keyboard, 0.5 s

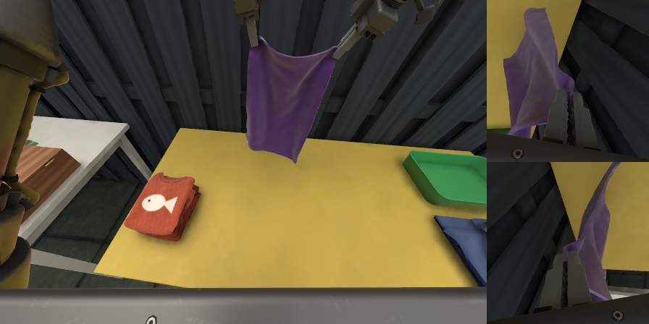R 258 142 512, -28 88 38, -18 34 -92, 3. L 29 124 552, 24 91 34, -1 -35 94, 4. Base. Camera 1419, 0 76 65, 100 0 0

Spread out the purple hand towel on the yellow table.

R> d3 r13 w2 e1 l5 x2 L> d4 f3 w2 i2 e7 j3 x4
